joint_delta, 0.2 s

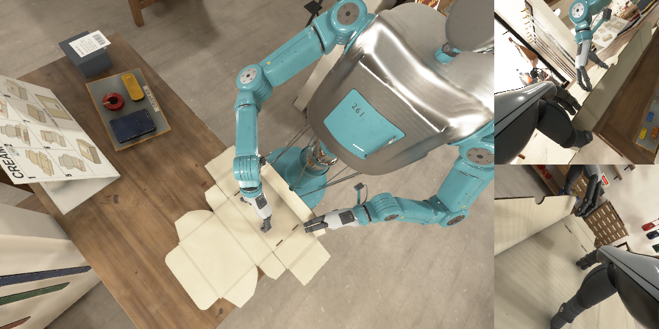R joints 56 20 -60 77 72 -61 -48, 522 -34 16, 16 -1 -99, 7 100 0, 96, tips 15 -12 123, 22 104 125, 5 107 125. L joints 0 35 -28 132 9 -51 22, 405 131 43, 35 -17 -92, -82 42 -39, 44, tips 15 -18 124, 21 -77 125, 4 -77 125. Torso joints 361. Base. Camera 722 -53 822, -35 -14 -93, -71 68 16

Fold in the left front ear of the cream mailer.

R502496490489492489503492t500500500i500502500m502491502 L528550502482582510483501t500501500i500499500 B500500500
